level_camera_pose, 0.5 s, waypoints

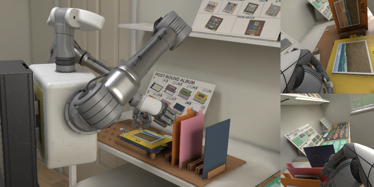R 131 472 1422, 59 65 49, 67 -5 -74, 13, tips 16 36 134, 25 65 135, 6 65 135, -11 66 132. L 22 636 1737, -5 98 -21, -98 0 22, 4, tips 17 -37 123, 19 -66 124, 7 -49 67, -11 -47 61. Base. Camera 697, 1 26 97, 100 -3 0
R533618606559565549567495426013t500500500i500500500m500500500r500500500 L505659684495598479402500522004t500500500i500500500m500500500r500500500 B500500500

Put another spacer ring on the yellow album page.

Rm500499501 L517659697499600493402500518010t499505500i499496500m500501505r500502506
